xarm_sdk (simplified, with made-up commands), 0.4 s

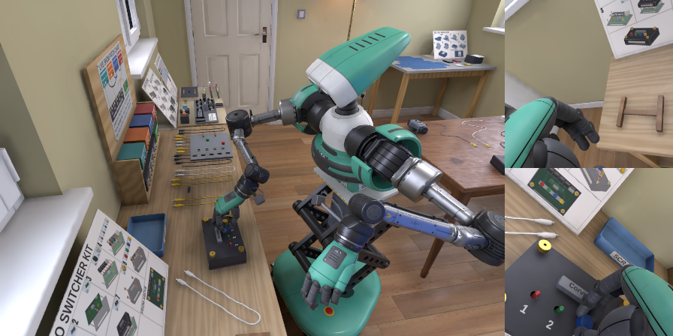R 502 20 68, 1 1 -100, 99 -13 1, 9, tips 15 35 125, 23 58 125, 7 60 124, -10 43 56, -22 42 51. L 420 432 205, 1 0 -100, -92 -39 -1, 25, tips 15 -27 125, 24 -67 126, 6 -67 126, -10 -41 66, -21 -39 60. Base. Camera 713 768 805, -31 -78 -54, -93 37 1
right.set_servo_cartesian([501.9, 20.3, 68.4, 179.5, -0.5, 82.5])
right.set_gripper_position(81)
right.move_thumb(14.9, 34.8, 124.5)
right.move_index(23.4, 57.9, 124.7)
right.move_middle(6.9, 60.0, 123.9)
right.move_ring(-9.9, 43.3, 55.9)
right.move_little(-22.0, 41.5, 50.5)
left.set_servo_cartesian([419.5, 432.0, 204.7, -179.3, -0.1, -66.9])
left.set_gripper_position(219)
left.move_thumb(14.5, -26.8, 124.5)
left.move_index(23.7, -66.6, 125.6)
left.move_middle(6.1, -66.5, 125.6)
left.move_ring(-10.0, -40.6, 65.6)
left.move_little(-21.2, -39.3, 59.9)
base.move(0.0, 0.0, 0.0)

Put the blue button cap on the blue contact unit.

right.set_servo_cartesian([499.6, 20.0, 67.7, 179.7, -0.4, 82.5])
right.set_gripper_position(0)
right.move_thumb(15.0, 37.1, 123.4)
right.move_index(23.5, 57.2, 124.3)
right.move_middle(6.9, 59.2, 123.7)
right.move_ring(-10.1, 43.1, 55.7)
right.move_little(-21.7, 41.6, 50.4)
left.set_servo_cartesian([419.8, 431.8, 205.2, -179.3, -0.1, -66.9])
left.set_gripper_position(220)
left.move_thumb(14.4, -26.8, 124.3)
left.move_middle(6.2, -66.9, 125.7)
left.move_ring(-10.0, -40.7, 65.5)
left.move_little(-21.0, -39.3, 59.9)
